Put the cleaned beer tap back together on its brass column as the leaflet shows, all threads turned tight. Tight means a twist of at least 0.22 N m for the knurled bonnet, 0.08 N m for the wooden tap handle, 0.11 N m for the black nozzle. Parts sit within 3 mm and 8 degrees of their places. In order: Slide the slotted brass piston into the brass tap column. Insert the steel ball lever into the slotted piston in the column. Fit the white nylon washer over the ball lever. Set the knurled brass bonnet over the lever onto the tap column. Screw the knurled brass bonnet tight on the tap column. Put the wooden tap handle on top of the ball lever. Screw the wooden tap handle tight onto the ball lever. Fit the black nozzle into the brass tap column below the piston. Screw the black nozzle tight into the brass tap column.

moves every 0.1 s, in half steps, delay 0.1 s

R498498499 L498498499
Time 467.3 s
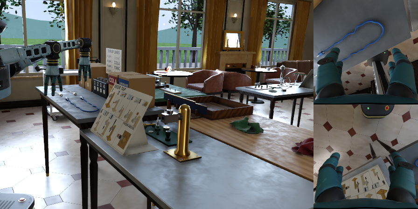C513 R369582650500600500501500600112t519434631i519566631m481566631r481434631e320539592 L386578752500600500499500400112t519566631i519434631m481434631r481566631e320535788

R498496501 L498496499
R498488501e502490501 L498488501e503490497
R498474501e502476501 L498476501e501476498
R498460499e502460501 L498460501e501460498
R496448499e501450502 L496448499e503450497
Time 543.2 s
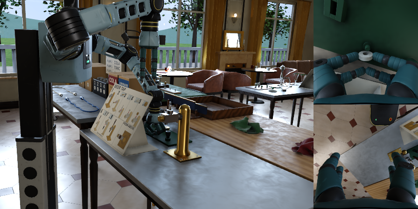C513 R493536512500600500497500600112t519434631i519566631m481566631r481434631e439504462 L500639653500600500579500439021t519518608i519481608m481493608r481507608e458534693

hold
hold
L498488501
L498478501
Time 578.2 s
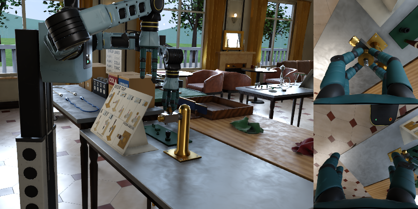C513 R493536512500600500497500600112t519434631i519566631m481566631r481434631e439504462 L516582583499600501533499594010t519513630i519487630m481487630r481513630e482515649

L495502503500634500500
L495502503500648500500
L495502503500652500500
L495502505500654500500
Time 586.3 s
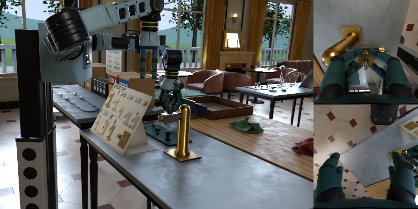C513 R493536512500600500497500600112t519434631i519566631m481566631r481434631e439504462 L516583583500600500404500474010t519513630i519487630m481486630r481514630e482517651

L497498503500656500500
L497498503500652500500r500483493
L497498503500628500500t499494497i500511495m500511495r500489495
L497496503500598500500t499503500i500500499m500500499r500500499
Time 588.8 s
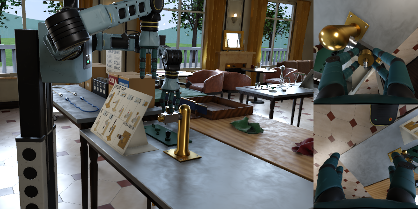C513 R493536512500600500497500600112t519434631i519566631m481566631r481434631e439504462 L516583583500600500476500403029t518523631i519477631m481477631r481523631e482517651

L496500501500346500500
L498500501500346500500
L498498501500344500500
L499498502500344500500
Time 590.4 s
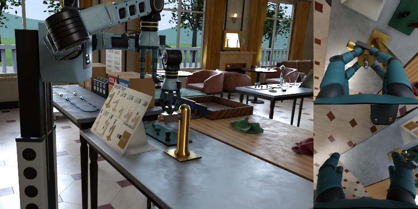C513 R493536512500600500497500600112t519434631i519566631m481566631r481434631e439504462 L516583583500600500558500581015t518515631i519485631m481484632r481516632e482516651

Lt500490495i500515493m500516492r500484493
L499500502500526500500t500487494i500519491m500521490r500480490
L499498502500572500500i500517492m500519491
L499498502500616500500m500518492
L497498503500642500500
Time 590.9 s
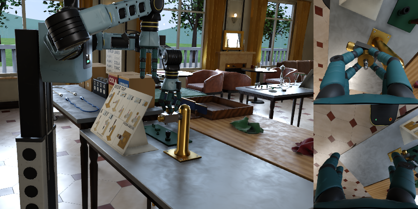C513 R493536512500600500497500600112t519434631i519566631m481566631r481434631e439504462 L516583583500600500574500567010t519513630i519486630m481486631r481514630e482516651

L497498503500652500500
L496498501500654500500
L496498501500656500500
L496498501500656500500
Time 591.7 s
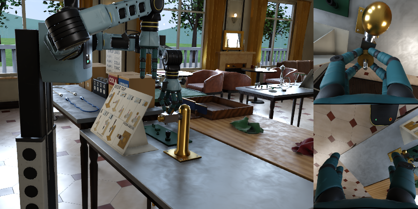C513 R493536512500600500497500600112t519434631i519566631m481566631r481434631e439504462 L516583583500600501554501416010t519513630i519486630m481486630r481514630e482517650

L497496503498656499500
L495498503498656499500
L495498503499656498500
L497498503500654500500
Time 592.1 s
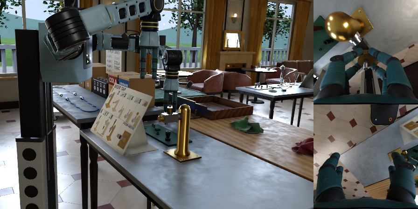C513 R493536512500600500497500600112t519434631i519566631m481566631r481434631e439504462 L516583583500600500469500405010t519513630i519486630m481486630r481514630e482518651

L497496503500654500500
L497496503500654500500
L497498503500656500500
L497498503500656500500
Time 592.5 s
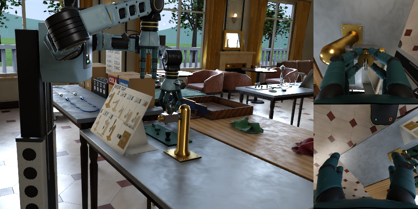C513 R493536512500600500497500600112t519434631i519566631m481566631r481434631e439504462 L516583583500600500407500464010t519513630i519486630m481486630r481514630e482518651

L497498503500656500500
L497498503500654500500
L497496503500640500500t499495499i500509497m500509497r500490497
L497496503501614502500t500501500i500501500m500501500r500501500
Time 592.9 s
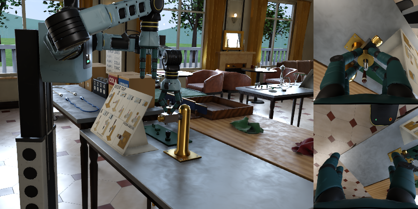C513 R493536512500600500497500600112t519434631i519566631m481566631r481434631e439504462 L516583583500600500418500557010t519513630i519486630m481486631r481514630e482518651

L497498503501578502500t500502500i500498500m500498500r500502500
L497498503500544500500t500504500i500496500m500496500r500504500
Lt500507500i500494500m500493500r500506500
Lt499508501i500493500m500492500r500507500
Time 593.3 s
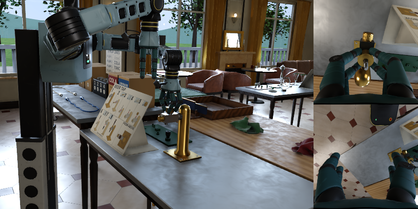C513 R493536512500600500497500600112t519434631i519566631m481566631r481434631e439504462 L516583583500600500442500581017t519516630i519483631m481483631r481518631e482518651

Lm500493500r500504500
Li500498500m500497500
L499500502500492500500m500500499
L499500502500450500500m500501500
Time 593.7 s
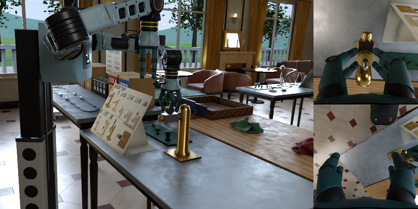C513 R493536512500600500497500600112t519434631i519566631m481566631r481434631e439504462 L516583583500600500443500582030t519523631i519477631m481476631r481523631e482518651

L499498502500404500500e501494496
L497498503500366500500
L497498503500352500500
L498498501500346500500
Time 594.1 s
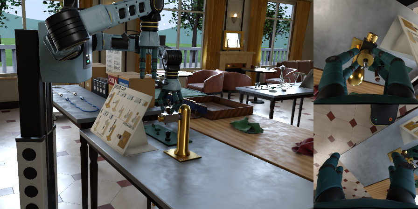C513 R493536512500600500497500600112t519434631i519566631m481566631r481434631e439505462 L516583583500600500409500542029t518523631i519477631m481477631r481523631e482518651

L499498502500346500500
L499498502500344500500
L497498503499344498500
L496500501499344498500
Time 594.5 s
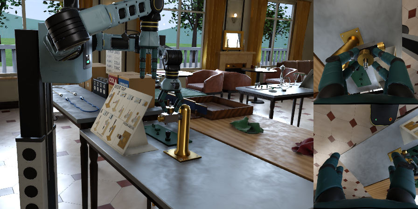C513 R493536512500600500497500600112t519434631i519566631m481566631r481434631e439505462 L516583583499600500415500447029t518523631i519477631m481477631r481523631e482518651

L496500501499346498500
L499500502500346500500
L499498502500346500500
L499498502500344500500e502492493
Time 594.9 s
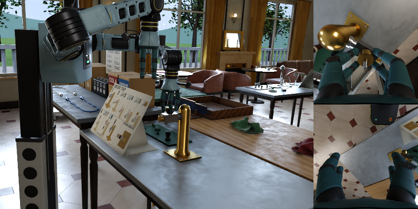C513 R493536512500600500497500600112t519434631i519566631m481566631r481434631e439505462 L516583583500600500476500403029t518523631i519477631m481477631r481523631e482518651

L496498501500344500500
L496498501500344500500
L497500503500346500500
L499498502500346500500
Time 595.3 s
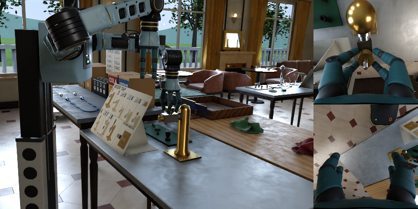C513 R493536512500600500497500600112t519434631i519566631m481566631r481434631e439504462 L516583583500600500560500420029t518523631i519477631m481477631r481523631e482516651

L499498502500346500500
L499498502500344500500
L497500503500344500500
L497500503500344500500
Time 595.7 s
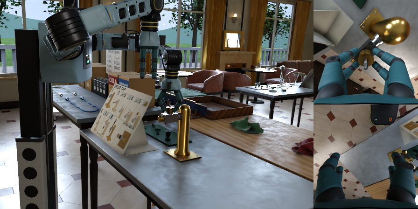C513 R493536512500600500497500600112t519434631i519566631m481566631r481434631e439504462 L516583583500600500600500496029t518523631i519477631m481477631r481523631e482516651

L497498503500346500500
L499498502501346502500
L498498501501350502500t500495500i500504500m500505500r500495500
L498500501500372500500
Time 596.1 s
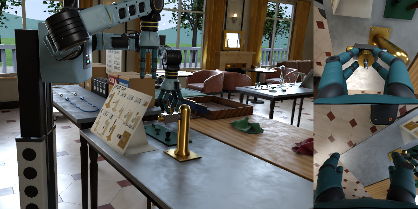C513 R493536512500600500497500600112t519434631i519566631m481566631r481434631e439504462 L516583583500600500567500575029t518523631i519478631m481477631r481523631e482516651

L496500501500402500500t500495500i500504500m500505500
L497498503500440500500t500495500i500504500m500505500r500495500
Lt500495500i500504500m500505500r500496500
Lt500495500i500504500m500502500r500501500
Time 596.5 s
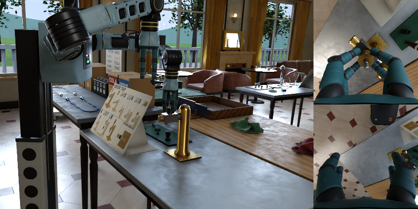C513 R493536512500600500497500600112t519434631i519566631m481566631r481434631e439504462 L516583583500600500519500598018t518516631i519482631m481482631r481517631e482516650

Lt500500499i500504500m500500499
Lt500494497i500508497m500510496r500490497
Lt500489495i500516493m500519492r500482493
L499500502500526500500t500488495i500517492m500520491r500480492
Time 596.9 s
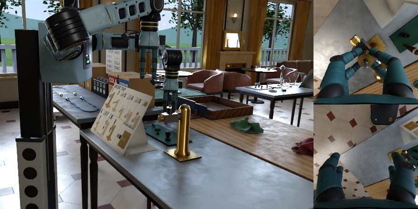C513 R493536512500600500497500600112t519434631i519566631m481566631r481434631e439504462 L516583583500600500517500599010t519513630i519486630m481485631r481515631e482516650

L499498502500572500500t500490496i500515493m500519492r500483493e498496501
L497498503500616500500
L497498503499642498500t499490496i500516493m500519492r500483492
L497498503500650500500t499489496i500518492m500521491r500480491
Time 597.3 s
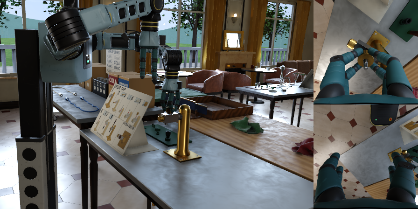C513 R493536512500600500497500600112t519434631i519566631m481566631r481434631e439504462 L516583583500600500564500577009t519512630i519487630m481486630r481514630e482515650

L497498503500654500500t499487495i500521490m500523489r500478489
L497498503500654500500t499487494i500522489m500524488r500477488
L497498503500654500500i500521489
L497498503498654501500t499487494m500523488
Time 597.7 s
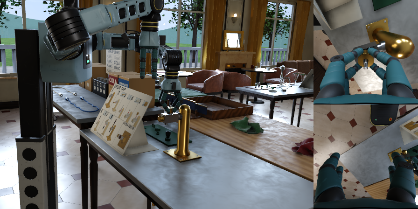C513 R493536512500600500497500600112t519434631i519566631m481566631r481434631e439504462 L516584583500600500600500501008t519511630i519487630m481487630r481514630e482516651

L497498503500654500500
L497498503500654500500
L497498503500654500500
L497498503498654501500
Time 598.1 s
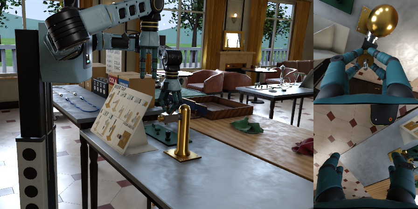C513 R493536512500600500497500600112t519434631i519566631m481566631r481434631e439504462 L516584583500600501565500424008t520511630i519487630m481487630r481514630e482517651

L497498503498654501500
L497498503498654501500
L497498503499654498500
L497498503499654498500
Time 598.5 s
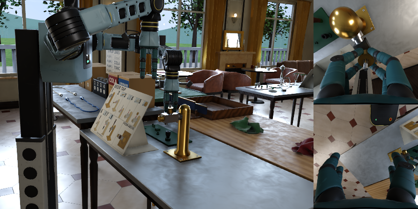C513 R493536512500600500497500600112t519434631i519566631m481566631r481434631e439504462 L516584583500600500483500402008t520511630i519487630m481487630r481514630e482517651

L497498503500654500500
L497498503500654500500
L497498503500654500500
L497498503498642501500
